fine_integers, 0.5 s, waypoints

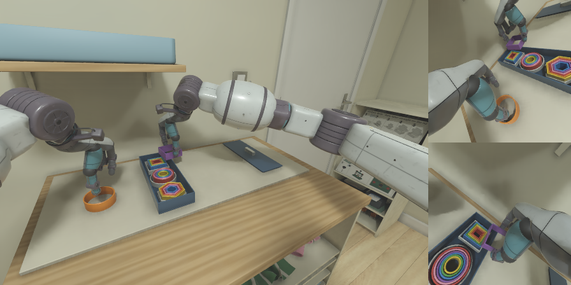R 920 38 967, -1 0 -100, 98 19 -1, 41, tips 21 16 153, 22 100 154, 9 56 78. L 800 262 961, 1 1 -100, -91 41 -1, 45, tips 21 -13 153, 21 -103 155, 9 -55 93. Base. Camera 253 195 1288, 81 -42 -40, -45 -89 4
91969,3812,96725,-19985,-24215,88,4091,2145,1646,15316,2172,9971,15440,869,5583,7841,79980,26204,96094,-16944,26320,16,4535,2129,-1283,15329,2107,-10252,15479,889,-5465,9306,0,0,0

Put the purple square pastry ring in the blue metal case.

91270,9397,96435,-21636,-22816,-13,2527,2176,2680,15246,2255,8946,15376,871,5588,7834,78625,28170,94593,-15642,27184,37,4525,2124,-1296,15331,2110,-10259,15477,891,-5470,9235,10,13,2
